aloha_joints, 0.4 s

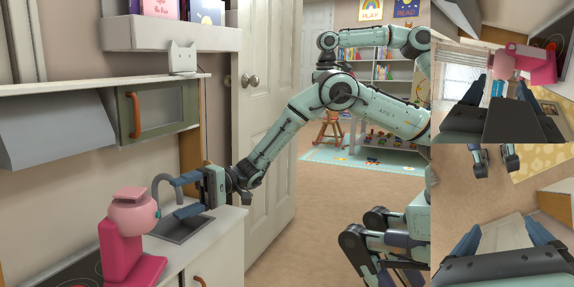R joints -41 22 -1 73 -24 87 40, 364 3 299, 0 0 -100, 0 100 0, 94. L joints 36 33 -4 86 48 -63 -119, 333 726 160, 11 99 -5, 1 -5 -100, 69. Torso joints 24. Camera -236 1169 464, 69 -68 -24, -71 -71 -2
[0.625, 0.580, -0.078, 1.502, 0.845, -1.091, -2.075, 0.74, -0.721, 0.384, -0.022, 1.281, -0.417, 1.512, 0.690, 1.00, 0.024]

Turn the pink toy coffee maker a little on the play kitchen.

[0.610, 0.647, -0.087, 1.412, 0.861, -1.132, -2.110, 0.74, -0.721, 0.385, -0.022, 1.280, -0.416, 1.513, 0.690, 1.00, 0.024]
